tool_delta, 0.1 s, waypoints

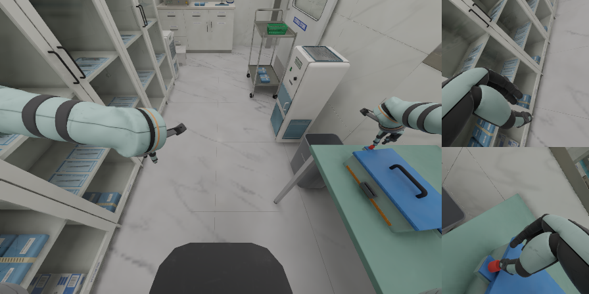R 655 463 389, 9 99 -6, 99 -8 10, 13, tips 13 22 104, 13 57 105, 6 37 62. L -205 353 245, 0 100 0, 76 0 -65, 24, tips 12 -21 105, 18 -57 105, 4 -57 105. Base. Head 0 44. Camera 580, 0 78 62, 100 0 0

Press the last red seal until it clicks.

R501502506500500500501t501499500i499500501m500500500 L500499500500500500501t500501499i500501500m500500500 B500500500 E502499
